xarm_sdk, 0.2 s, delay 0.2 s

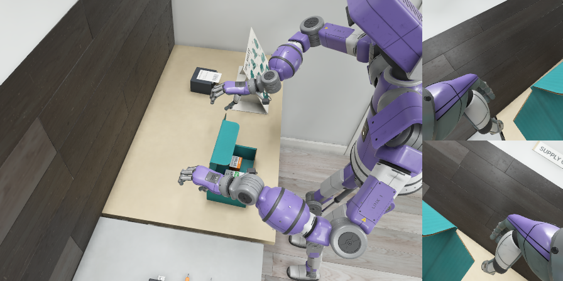R 562 -135 222, 51 8 -85, 85 9 52, 51, tips 15 14 124, 21 80 125, 4 80 125, -13 80 122. L 590 255 224, 50 -15 -85, -83 20 -52, 50, tips 15 -14 124, 21 -79 125, 4 -79 125, -13 -80 122. Base. Camera 443 848 1147, 10 -64 -76, -99 -17 1
right.set_servo_cartesian([562.2, -135.4, 222.3, 148.7, -1.0, 96.8])
right.set_gripper_position(452)
right.move_thumb(15.3, 13.9, 124.4)
right.move_index(21.1, 80.0, 125.5)
right.move_middle(3.6, 79.8, 125.0)
right.move_ring(-12.9, 80.1, 121.8)
left.set_servo_cartesian([590.1, 254.7, 223.8, -148.4, -1.4, -104.7])
left.set_gripper_position(445)
left.move_thumb(15.2, -14.1, 123.8)
left.move_index(20.7, -79.3, 125.2)
left.move_middle(4.3, -79.4, 125.2)
left.move_ring(-12.9, -80.3, 121.9)
base.move(0.0, 0.0, 0.0)

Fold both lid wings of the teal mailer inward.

right.set_servo_cartesian([582.3, -133.7, 198.0, 144.3, 0.0, 95.8])
right.set_gripper_position(450)
right.move_thumb(15.4, 14.0, 124.4)
right.move_index(21.1, 79.8, 125.5)
right.move_middle(3.7, 79.3, 124.9)
right.move_ring(-12.8, 80.2, 121.9)
left.set_servo_cartesian([611.6, 248.4, 200.4, -144.0, 0.2, -104.2])
left.set_gripper_position(447)
left.move_thumb(15.3, -13.9, 123.8)
left.move_index(20.6, -79.5, 125.2)
left.move_ring(-12.8, -80.4, 122.0)
base.move(-0.1, 0.0, 0.0)
